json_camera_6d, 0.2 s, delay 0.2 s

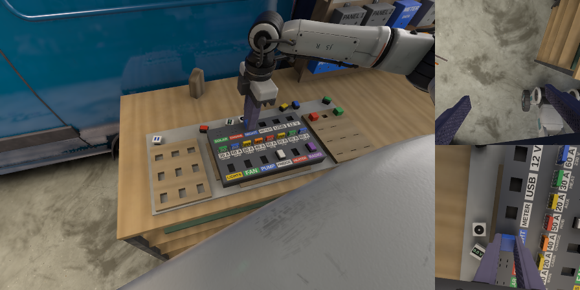R 97 -69 595, 0 60 80, 27 77 -57, 21. L -484 148 176, 0 60 80, 77 -51 38, 128. Base. Head -28 53. Camera 505, 0 -60 -80
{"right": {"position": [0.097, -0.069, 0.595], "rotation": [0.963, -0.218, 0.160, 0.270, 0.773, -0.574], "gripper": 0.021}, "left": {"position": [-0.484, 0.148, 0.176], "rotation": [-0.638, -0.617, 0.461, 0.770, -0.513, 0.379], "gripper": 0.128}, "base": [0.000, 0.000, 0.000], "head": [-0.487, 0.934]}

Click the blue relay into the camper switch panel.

{"right": {"position": [0.097, -0.056, 0.613], "rotation": [0.963, -0.217, 0.161, 0.270, 0.772, -0.576], "gripper": 0.000}, "left": {"position": [-0.484, 0.147, 0.177], "rotation": [-0.638, -0.616, 0.462, 0.770, -0.513, 0.380], "gripper": 0.128}, "base": [0.000, 0.000, 0.000], "head": [-0.488, 0.933]}
